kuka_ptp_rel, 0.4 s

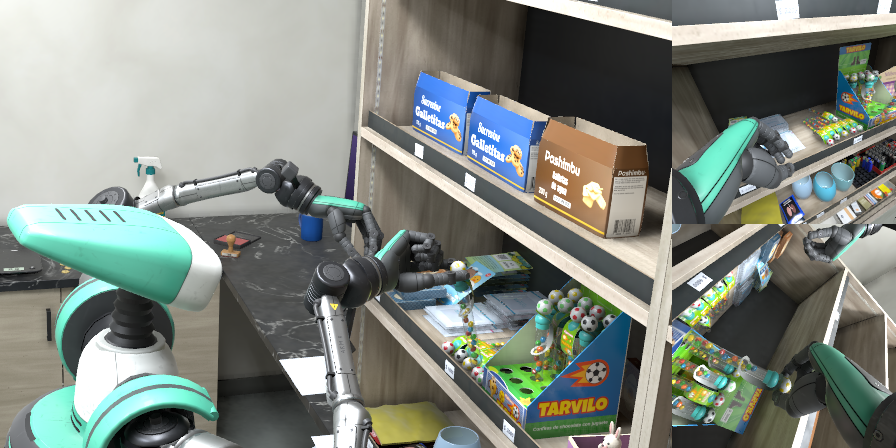R joints 101 58 -54 131 42 -65 -26, 485 -142 218, 95 -32 3, 32 94 8, 8, tips 15 31 124, 15 64 126, 6 44 65, -10 42 59, -22 41 53. L joints -8 109 43 112 118 -46 38, 472 196 124, 20 -56 -81, -95 10 -30, 5, tips 15 -37 125, 21 -57 125, 4 -57 125, -13 -57 122, -28 -60 109. Torso joints 295. Base. Camera -201 -1465 745, 33 89 -30, 94 -33 5

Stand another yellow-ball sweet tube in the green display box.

R: PTP_REL {A1 -4.02, A2 -0.63, A3 -3.30, A4 -3.91, A5 -9.66, A6 8.22, A7 -0.13}
R: GRIP(0.0)
R: SET_thumb({thumb_x -0.6, thumb_y -1.0, thumb_z 0.0})
R: SET_index({index_x 0.7, index_y 1.5, index_z 0.2})
R: SET_middle({middle_x 0.0, middle_y 0.0, middle_z 1.0})
R: SET_ring({ring_x 0.1, ring_y 0.0, ring_z 1.0})
R: SET_little({little_x 0.7, little_y 0.0, little_z 0.9})
L: PTP_REL {A1 -0.11, A2 -0.15, A3 -0.11, A4 0.06, A5 -0.09, A6 0.10, A7 -0.09}
L: GRIP(5.3)
SET_torso({t1 1.1})
